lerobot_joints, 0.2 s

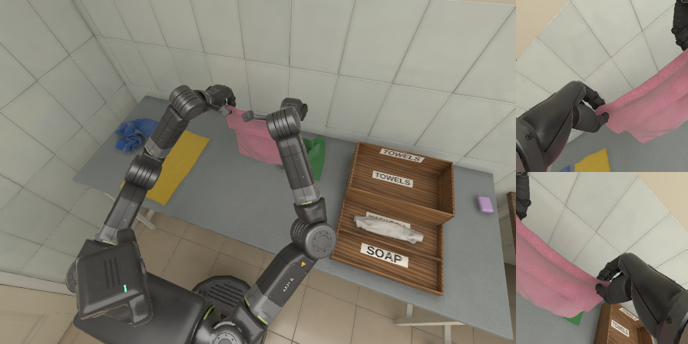R joints 107 24 -53 67 54 -87 27, 657 -172 408, 28 4 -96, 95 10 28, 3, tips 16 43 122, 21 60 125, 4 61 124, -13 56 121, -28 59 109. L joints 104 3 -43 60 35 -93 32, 654 39 407, 28 -4 -96, -96 7 -28, 2, tips 16 -41 123, 20 -58 126, 5 -57 125, -13 -51 122, -28 -53 109. Torso joints 255. Base. Camera 102 -326 1010, 48 25 -84, 36 -93 -7
{"right_j1.pos": 106.7, "right_j2.pos": 24.4, "right_j3.pos": -52.6, "right_j4.pos": 66.8, "right_j5.pos": 54.1, "right_j6.pos": -86.7, "right_j7.pos": 26.9, "right_grip.pos": 3, "right_thumb_x.pos": 15.9, "right_thumb_y.pos": 43.0, "right_thumb_z.pos": 121.9, "right_index_x.pos": 20.6, "right_index_y.pos": 60.0, "right_index_z.pos": 125.3, "right_middle_x.pos": 4.0, "right_middle_y.pos": 61.3, "right_middle_z.pos": 124.1, "right_ring_x.pos": -12.7, "right_ring_y.pos": 56.2, "right_ring_z.pos": 121.2, "right_little_x.pos": -27.8, "right_little_y.pos": 58.8, "right_little_z.pos": 109.2, "left_j1.pos": 104.2, "left_j2.pos": 3.3, "left_j3.pos": -42.9, "left_j4.pos": 59.6, "left_j5.pos": 35.2, "left_j6.pos": -92.5, "left_j7.pos": 32.1, "left_grip.pos": 2, "left_thumb_x.pos": 16.1, "left_thumb_y.pos": -41.0, "left_thumb_z.pos": 122.8, "left_index_x.pos": 20.5, "left_index_y.pos": -58.3, "left_index_z.pos": 125.7, "left_middle_x.pos": 4.5, "left_middle_y.pos": -56.9, "left_middle_z.pos": 125.2, "left_ring_x.pos": -12.6, "left_ring_y.pos": -51.4, "left_ring_z.pos": 121.6, "left_little_x.pos": -27.9, "left_little_y.pos": -53.4, "left_little_z.pos": 109.1, "t1.pos": 254.9, "forward.pos": 0.0, "left.pos": 0.0, "turn_left.pos": 0.0}

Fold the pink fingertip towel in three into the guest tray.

{"right_j1.pos": 106.6, "right_j2.pos": 24.4, "right_j3.pos": -52.5, "right_j4.pos": 66.8, "right_j5.pos": 54.2, "right_j6.pos": -86.7, "right_j7.pos": 26.8, "right_grip.pos": 0, "right_thumb_x.pos": 17.1, "right_thumb_y.pos": 52.4, "right_thumb_z.pos": 118.1, "right_index_x.pos": 20.2, "right_index_y.pos": 50.8, "right_index_z.pos": 122.2, "right_middle_x.pos": 4.1, "right_middle_y.pos": 59.6, "right_middle_z.pos": 123.3, "right_ring_x.pos": -12.7, "right_ring_y.pos": 56.6, "right_ring_z.pos": 121.1, "right_little_x.pos": -27.7, "right_little_y.pos": 59.6, "right_little_z.pos": 109.2, "left_j1.pos": 104.2, "left_j2.pos": 3.3, "left_j3.pos": -43.0, "left_j4.pos": 59.5, "left_j5.pos": 35.2, "left_j6.pos": -92.5, "left_j7.pos": 32.1, "left_grip.pos": 0, "left_thumb_x.pos": 16.4, "left_thumb_y.pos": -53.4, "left_thumb_z.pos": 118.0, "left_index_x.pos": 20.1, "left_index_y.pos": -47.6, "left_index_z.pos": 122.0, "left_middle_x.pos": 4.3, "left_middle_y.pos": -54.0, "left_middle_z.pos": 123.5, "left_ring_x.pos": -12.6, "left_ring_y.pos": -51.4, "left_ring_z.pos": 121.6, "left_little_x.pos": -27.8, "left_little_y.pos": -53.8, "left_little_z.pos": 109.1, "t1.pos": 254.9, "forward.pos": 9.0, "left.pos": -50.8, "turn_left.pos": 0.1}
